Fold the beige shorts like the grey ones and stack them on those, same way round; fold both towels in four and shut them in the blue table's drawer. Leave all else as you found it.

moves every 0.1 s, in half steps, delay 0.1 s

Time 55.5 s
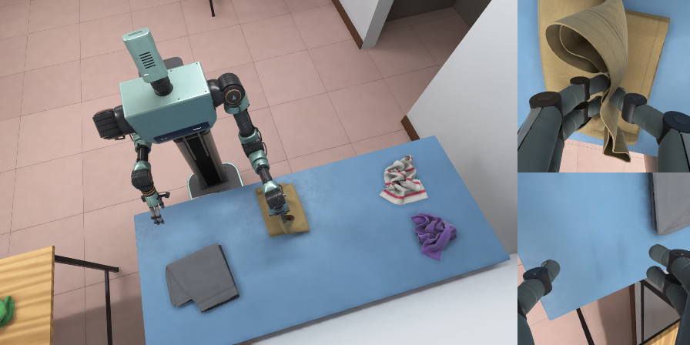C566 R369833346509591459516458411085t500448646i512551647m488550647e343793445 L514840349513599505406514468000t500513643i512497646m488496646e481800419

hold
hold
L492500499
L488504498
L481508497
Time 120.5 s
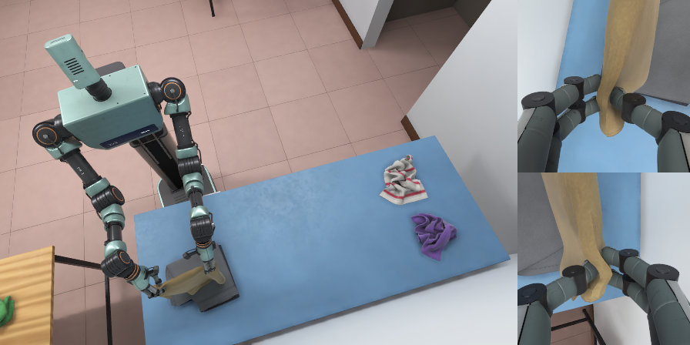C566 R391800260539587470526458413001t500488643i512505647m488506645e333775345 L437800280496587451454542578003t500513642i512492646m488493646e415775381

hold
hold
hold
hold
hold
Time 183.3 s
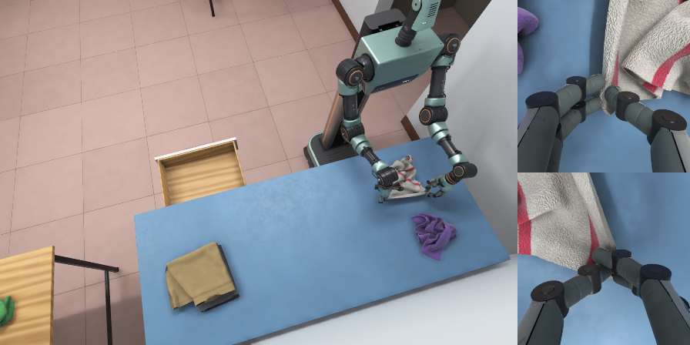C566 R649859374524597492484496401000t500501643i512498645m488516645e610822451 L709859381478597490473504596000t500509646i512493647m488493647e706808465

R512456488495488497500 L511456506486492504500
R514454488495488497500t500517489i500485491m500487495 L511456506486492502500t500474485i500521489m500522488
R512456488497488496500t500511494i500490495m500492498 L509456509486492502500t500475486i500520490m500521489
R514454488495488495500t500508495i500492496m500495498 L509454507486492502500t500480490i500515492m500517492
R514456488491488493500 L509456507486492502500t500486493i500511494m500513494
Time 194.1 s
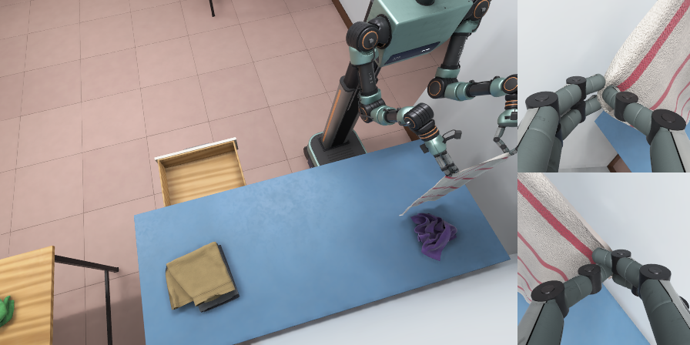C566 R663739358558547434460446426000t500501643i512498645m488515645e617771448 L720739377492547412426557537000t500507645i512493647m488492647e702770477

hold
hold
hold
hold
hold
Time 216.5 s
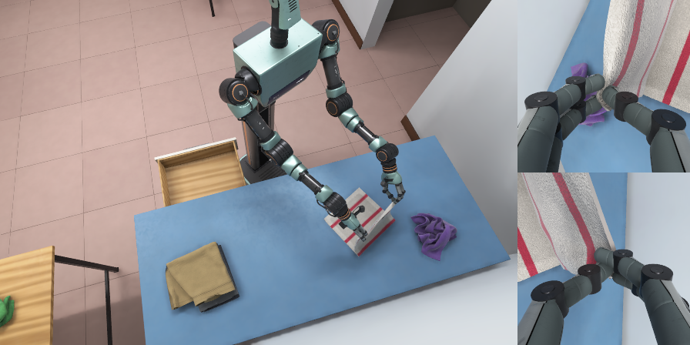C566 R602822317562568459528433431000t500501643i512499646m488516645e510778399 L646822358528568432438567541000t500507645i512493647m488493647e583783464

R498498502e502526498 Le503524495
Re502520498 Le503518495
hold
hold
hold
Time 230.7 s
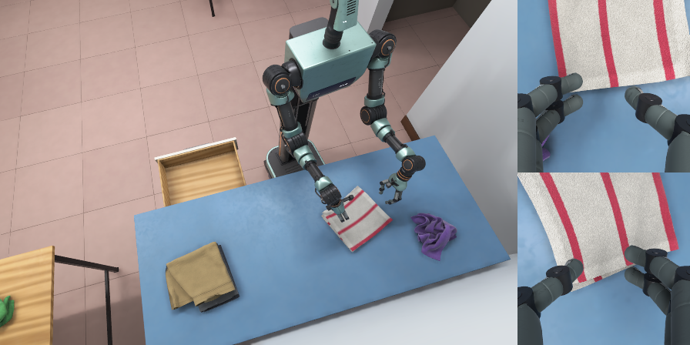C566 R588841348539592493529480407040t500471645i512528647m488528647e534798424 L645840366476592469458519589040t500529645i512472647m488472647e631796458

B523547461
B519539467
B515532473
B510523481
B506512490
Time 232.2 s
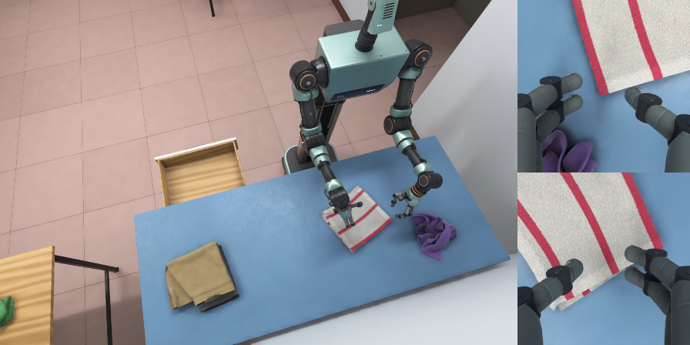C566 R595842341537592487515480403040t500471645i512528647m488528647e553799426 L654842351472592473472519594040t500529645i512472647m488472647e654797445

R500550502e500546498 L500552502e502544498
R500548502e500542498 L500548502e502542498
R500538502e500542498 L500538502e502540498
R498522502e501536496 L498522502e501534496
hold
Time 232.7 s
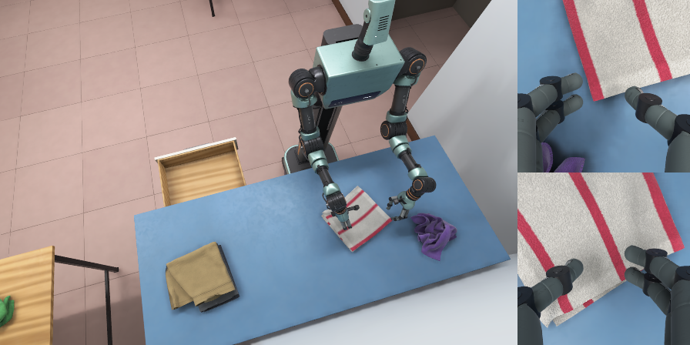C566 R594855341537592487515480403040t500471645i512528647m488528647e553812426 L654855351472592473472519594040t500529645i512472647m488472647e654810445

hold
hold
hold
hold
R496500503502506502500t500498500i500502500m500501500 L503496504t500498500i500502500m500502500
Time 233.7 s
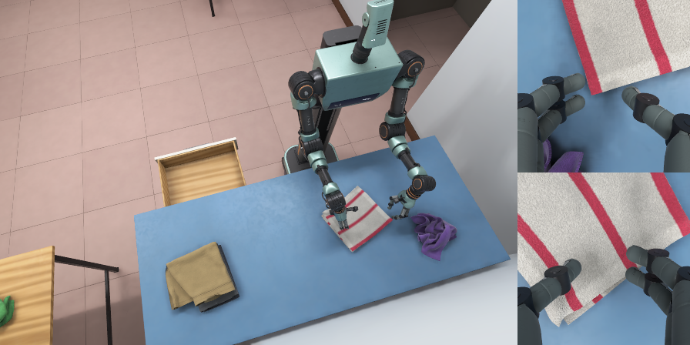C566 R592856343534593486502485401043t500469646i512530647m488529647e553813427 L656854353475593472472520594036t500527645i512474646m488474646e654812446

R483502510509528505500 L514488514499500494500
R483502510509528505500 L514488514499500494500
R483500510511528505500 L514488514499500494500
R481502511511528505500 L512490514499500494500
R481502511509530507500 L514490514499500494500
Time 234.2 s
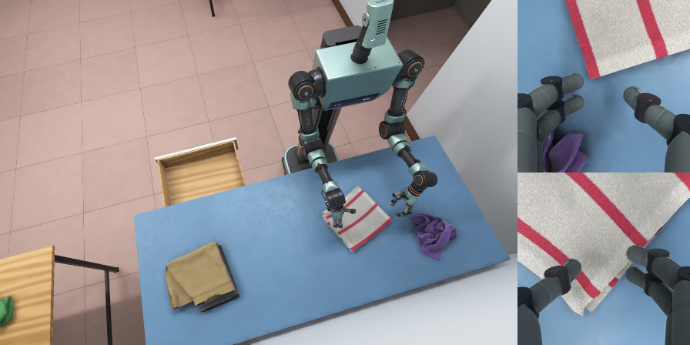C566 R587857345526596487478493403043t500469646i512530647m488529647e553814429 L660852356479594472473522594038t500528645i512473646m488473646e655813449

R481502511509530507500 L514488512499498494500
R483500510509528505500 L514488514499498494500
R481502511509528505500 L514490514499500494500
R481502511509528505500 L514490514499500494500
R481502511511528505500 L514488514499500494500
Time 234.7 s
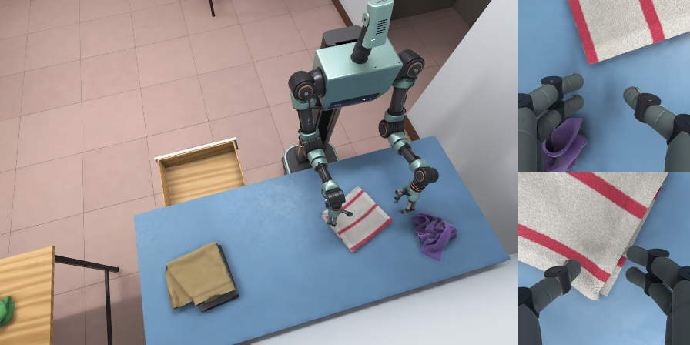C566 R582858347517598490451499413043t500469646i512530647m488529647e553814430 L664849359485594471473525593038t500528645i512473646m488473646e656814452

R481502509511528505500 L514488514499500494500
R481502509511530505500 L514488514499500494500
R481502511509530507500 L514490514501498494500
R483502510509528507500 L514490514
R485502510509526505500 L514490512499500496500
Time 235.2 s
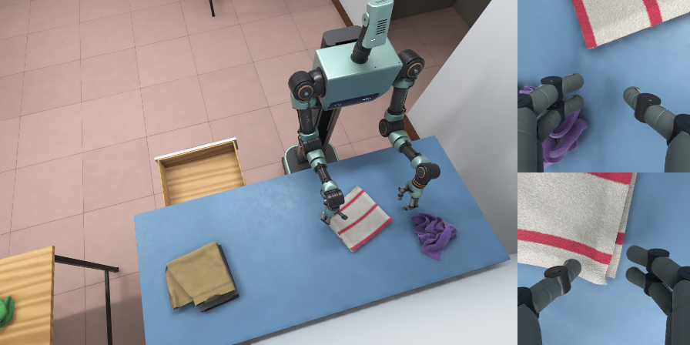C566 R577859350510599495430504428043t500469646i512530647m488529647e552814429 L668847363490595471474526593038t500528645i512473646m488473646e657815454

R485500508508524503500 L512490510499500494500
R487500506507520503500 L509492509
R489500506505514503500 L505492507499500496500
R495500505502508502500 L503494506
R498498502
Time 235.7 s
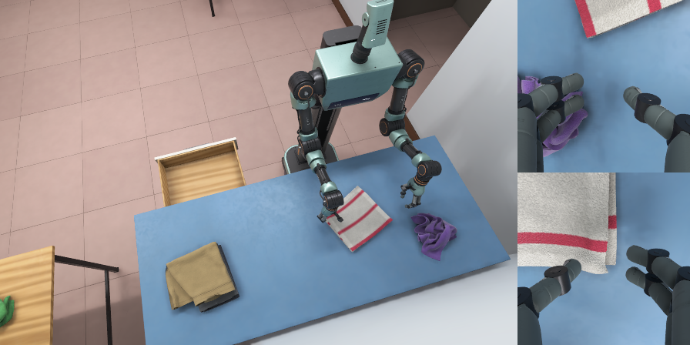C566 R574860351507600499420505440043t500469646i512530647m488529647e551814428 L670845364493595470475527593038t500528645i512473646m488473646e657816455

hold
L500500502
hold
L500498502
hold
R498498500
hold
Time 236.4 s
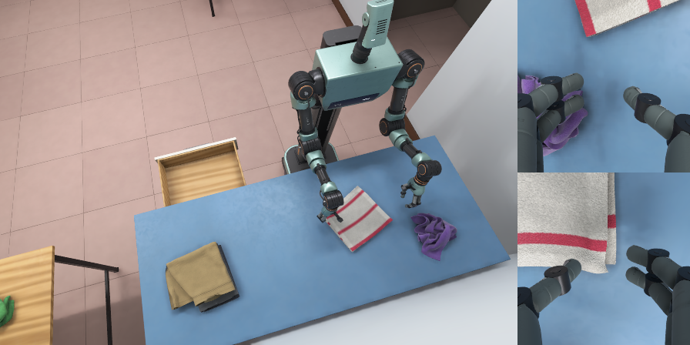C566 R574860351507600499420505441043t500469646i512530647m488529647e551814428 L670845364493595470475527593038t500528645i512473646m488473646e657816455

hold
hold
R500504502
R501512504
R501520504
R500524502
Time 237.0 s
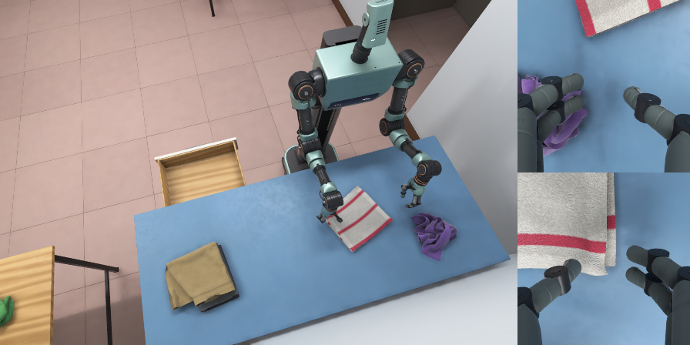C566 R574862351507600499420505441043t500469646i512530647m488529647e551814428 L670845364493595470475527593038t500528645i512473646m488473646e657816455

R500528502
R500530502
R500528502
R498526502
R498522502
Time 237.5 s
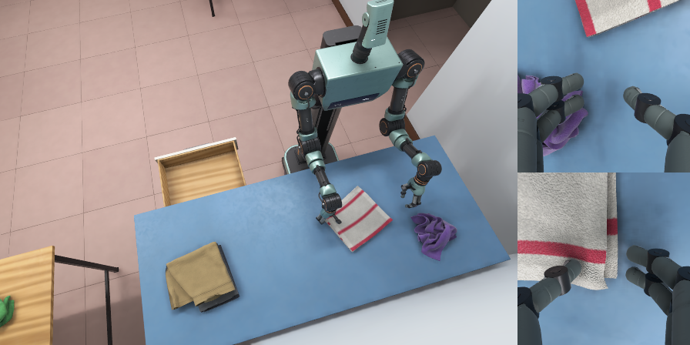C566 R575869351507600499420505441043t500469646i512530647m488529647e551814428 L670845364493595470475527593038t500528645i512473646m488473646e657816455

R498514502
R500508502
hold
hold
hold
R501508504t500505500i500494499m500496500
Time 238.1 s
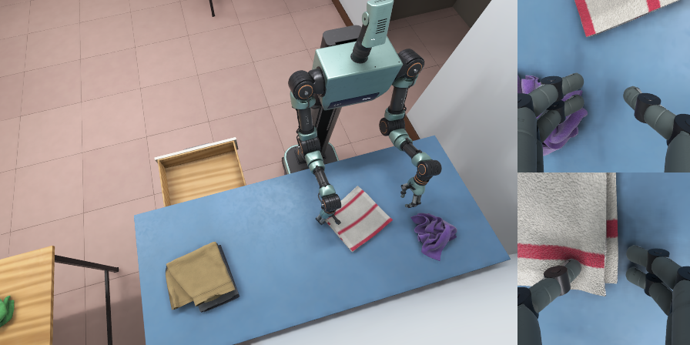C566 R575871351507600499420505441043t500469645i512530647m488529646e550814428 L670845365493595470475527593038t500528645i512473646m488473646e657816455

R503508506
R505508507i500495500
R505508507t500504500i500496500m500496500
Rt500504500i500496500m500496500
R503506508t500504500i500495500m500496500
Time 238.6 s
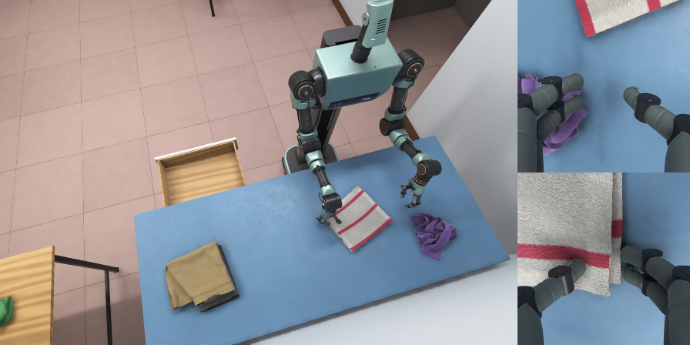C566 R576871351508600499420506440033t500474645i512523646m488526646e551814429 L670845365493595470475527593038t500528645i512473646m488473646e657816455

R503506508i500496500m500496500
R503506508t500503501i500496501m500496501
R503506508t500503501i500495500m500496500
R505506507t500503501i500495500m500496500
R505508507t500503501i500494500m500495500
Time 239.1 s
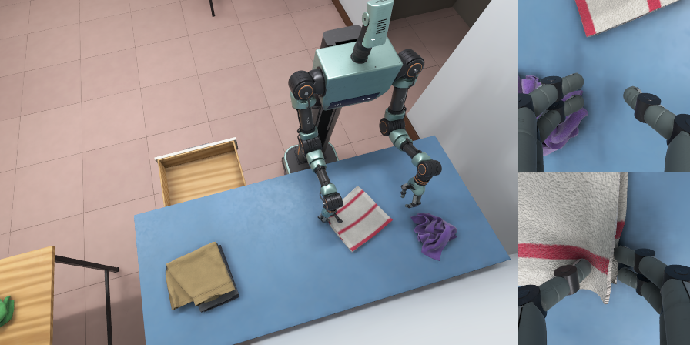C566 R577871352508600499420506441020t500481645i512516647m488520646e552815430 L670845365493595470475527593038t500528645i512473646m488473646e657816455

Rt500503501i500495500m500495500
R503508506t500503501i500494500m500495500
R503508506t500503501i500494500m500495500
R503508508t500498501i500494500m500495500
R503508508i500493500m500494500
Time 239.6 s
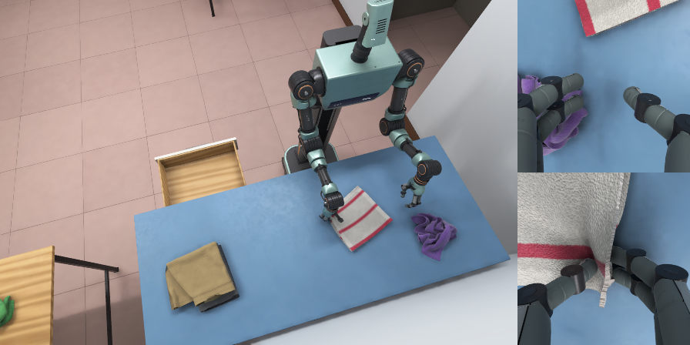C566 R578871353508600499420506441010t500486645i512510647m488515647e553815430 L670845365493595470475527593038t500528645i512473646m488473646e657816455

Ri500493499m500494500
Ri500492499m500493499
Ri500493499m500493499
Rm500493499
R501508506i500497498m500493499
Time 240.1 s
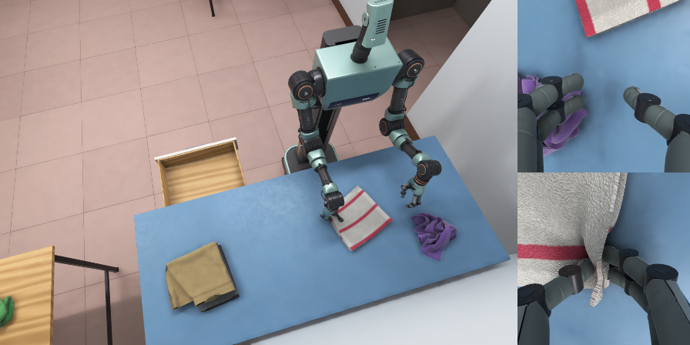C566 R578871353508600498420505441007t500483645i512505648m488510647e553815431 L670845364493595470475527593038t500528645i512473646m488473646e657816455

Rm500493499
Rm500495499
Rt500509497i500488495m500490495
Rt500519492i500480491m500483491
R496502503500498500500t500527486i500475486m500477487
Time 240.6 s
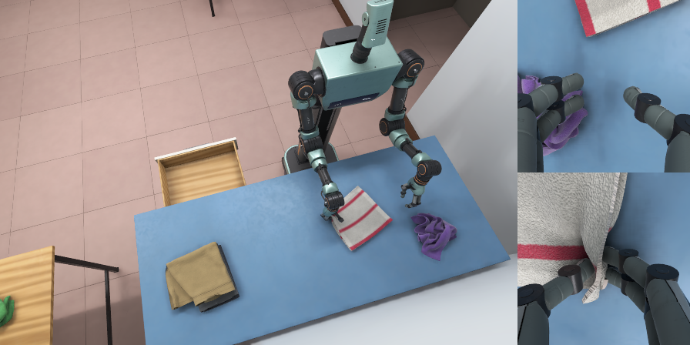C566 R578871353508600499420505441005t500483645i512504647m488506647e553815431 L670845364493595470475527593038t500528645i512473646m488473646e657816455

R492498499500496500500
R487492492500494502500
R482488486500494502500
R477490483500490500500
R475494483500488500500
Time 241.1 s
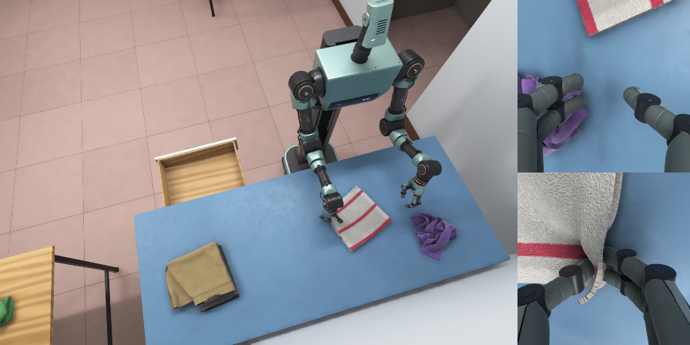C566 R576870351507600499422505437003t500484644i512503647m488505647e552814429 L670845364493595470475527593038t500528645i512473646m488473646e657816455

R473496482500488500500
R473496482498488500500
R471498482498488500500
R471498480500486500500
R471498478500486500500
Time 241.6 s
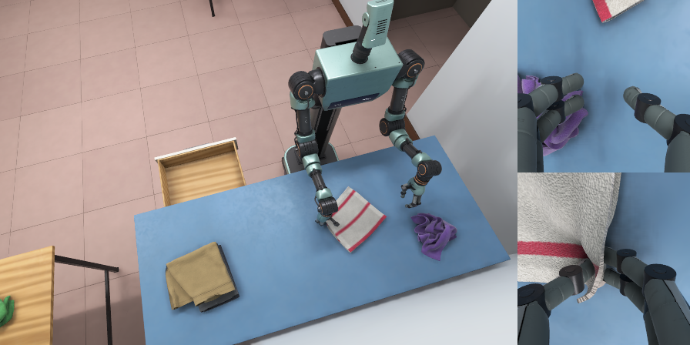C566 R568869346507600500430505428003t500484644i512503647m488505646e546813423 L670845364493595470475527593038t500528645i512473646m488473646e657816455

R471498478500488500500
R471498480500488500500
R473498480500488500500
R474498477498488500500
R476498477498488500500
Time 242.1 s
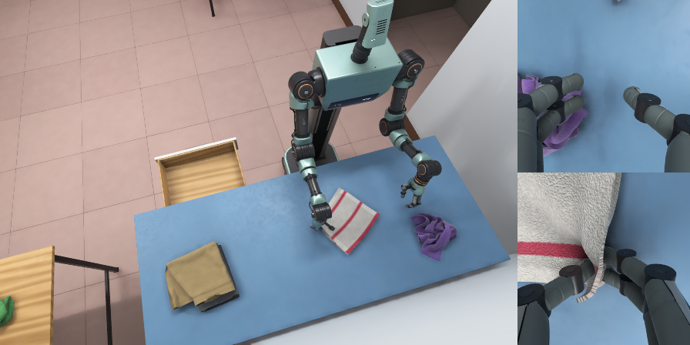C566 R562869339507600501439505421002t500484644i512503647m488505646e541810417 L670845364493595470475527593038t500528645i512473646m488473646e657816455

R474498477500486500500
R476498477500486500500
R476498477500486500500
R476498475500488500500
R478496475500488500500
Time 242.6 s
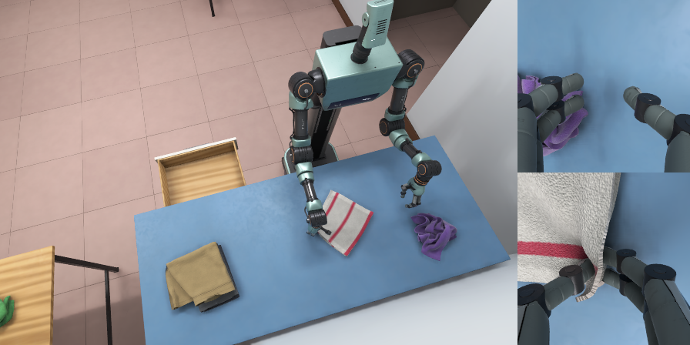C566 R556869334507600502447505415002t500484644i512503647m488505646e539807412 L670845364493595470475527593038t500528645i512473646m488473646e657816455

R480498475500488500500
R480498473498486500500
R478498473498486500500
R480496475500486500500
R482496474500488500500
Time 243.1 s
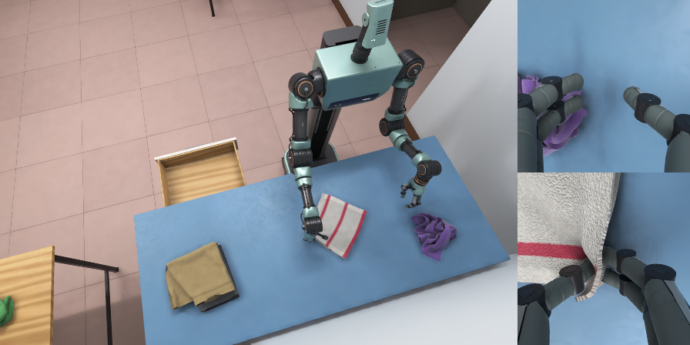C566 R551869326507600503457505410002t500484644i512503647m488504646e537801404 L670845364493595470475527593038t500528645i512473646m488473646e657816455

R482498474498488500500
R484498476498488500500
R487496482500490500500
R492496487500494500500
R495498495
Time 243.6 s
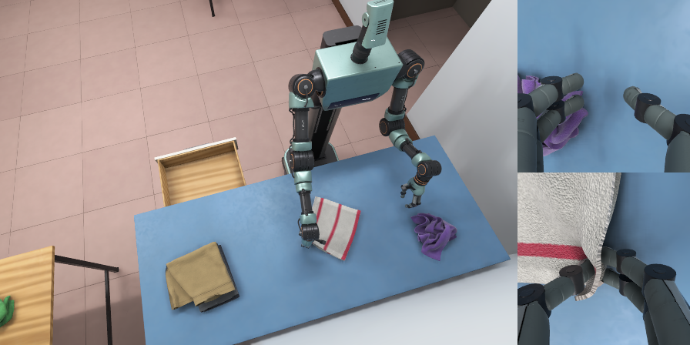C566 R547869319507600503466505406002t500484644i512502647m488504646e537790394 L670845364493595470475527593038t500528645i512473646m488473646e657816455

hold
hold
hold
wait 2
R501496506
hold
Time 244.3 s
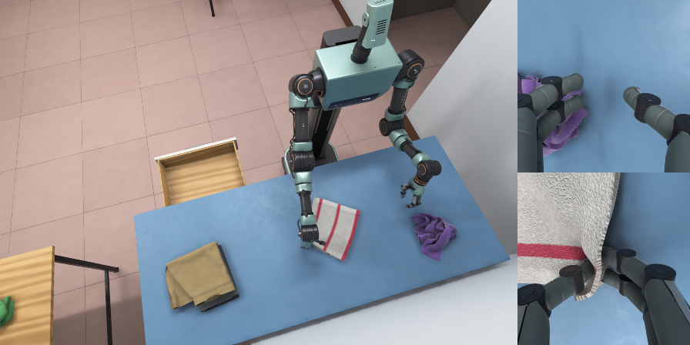C566 R547869319507600503466505406002t500484644i512502647m488504646e537790394 L670845364493595470475527593038t500528645i512473646m488473646e657816455

hold
hold
R501498504498500498500 L491502495502502502500
R501498504497500494500 L480506487504504501500
R499498504495500493500 L469510478506508501500
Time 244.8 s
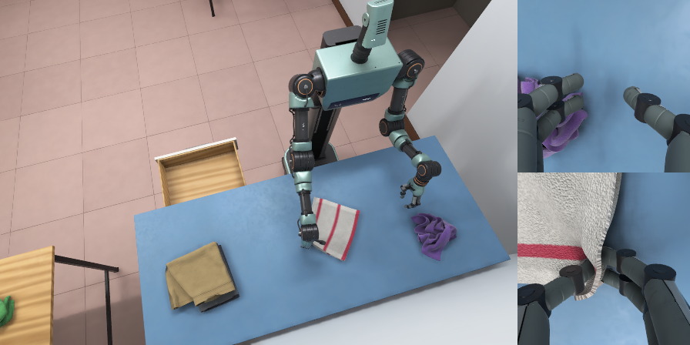C566 R547869319507600502466505406002t500484644i512503647m488504646e537790395 L669846364492596471476526593038t500528645i512473646m488473646e657816455

R496498503494500489500 L457514470508512503500
R497498505492500489500 L451518467511514505500
R496496503492500487500 L448518465512514502500
R499498504492500487500 L448518463512514502500
R499498504492502487500 L450518463510514503500
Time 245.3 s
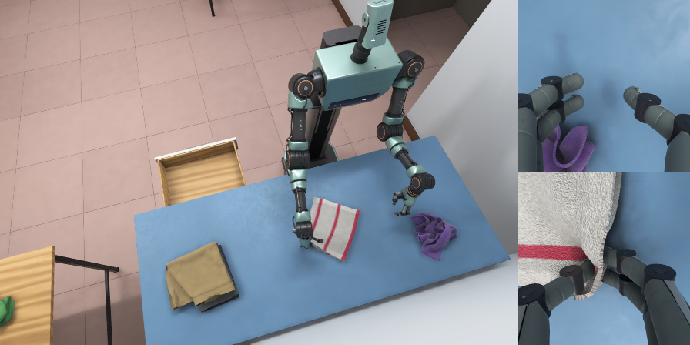C566 R547869319517598497467503406002t500484644i512503647m488504646e533796399 L658851355488598482486517598038t500528645i512473646m488473646e651811444

R499498504492502487500 L452518464511514505500
R499498504492500489500 L455516468509512505500
R499498504493500491500 L464512475508510503500
R501498504495500493500 L473510484506508501500
L487502492
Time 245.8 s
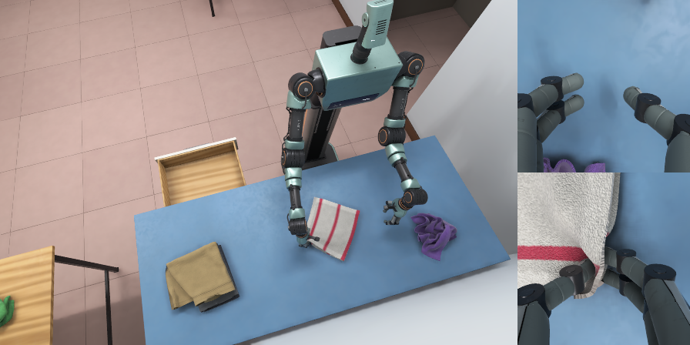C566 R546869319527596490466500406002t500484644i512503647m488504646e527800404 L646855346483598493497507600038t500528645i512473646m488473646e647800430

Rt500525487
hold
hold
hold
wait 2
R502498500
